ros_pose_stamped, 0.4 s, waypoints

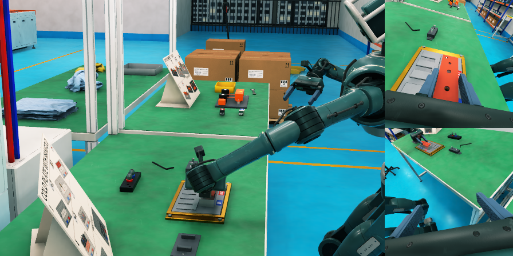R 365 -287 192, 29 77 -57, 94 -35 0, 110. L 469 441 60, 22 -88 -41, -97 -25 1, 41. Base. Camera -49 1815 626, 37 -89 -26, -92 -39 2
right_pose: {position: {x: 0.3649, y: -0.2870, z: 0.1918}, orientation: {x: -0.729, y: -0.504, z: -0.381, w: 0.264}}
right_gripper: {position: 0.1100}
left_pose: {position: {x: 0.4691, y: 0.4411, z: 0.0603}, orientation: {x: 0.665, y: -0.513, z: 0.425, w: 0.337}}
left_gripper: {position: 0.0412}
base: {forward: 0.0000, left: 0.0000, turn_left: 0.000}

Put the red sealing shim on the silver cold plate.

left_pose: {position: {x: 0.4691, y: 0.4409, z: 0.0525}, orientation: {x: 0.665, y: -0.513, z: 0.425, w: 0.337}}
left_gripper: {position: 0.0364}
